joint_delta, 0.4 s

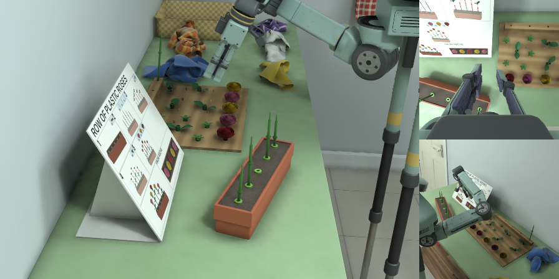R joints 29 109 -66 110 -87 103 -97, 676 207 259, 39 0 -92, -1 -100 0, 30. Torso joints 610. Base. Camera 603 1712 806, 5 -89 -44, -100 -7 3

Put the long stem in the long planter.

R632484500512492472421500 B500500500
